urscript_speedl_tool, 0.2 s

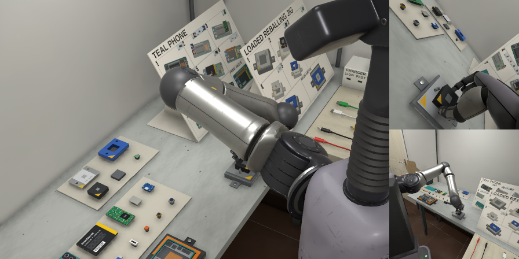R 88 860 963, 0 100 0, -84 0 55, 23, tips 13 15 105, 13 62 105, 5 37 53, -8 36 47. Base. Camera 900, -3 61 79, 100 6 0

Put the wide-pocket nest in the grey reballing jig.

speedl(in_tool([-0.002, -0.001, 0.007, -0.02, -0.01, -0.02]), a=5)
rq_move(231)
set_thumb([0.000, 0.000, 0.000])
set_index([0.000, 0.000, 0.000])
set_middle([0.000, 0.000, 0.000])
set_ring([0.000, 0.000, 0.000])
set_base([0.000, 0.000, 0.00])
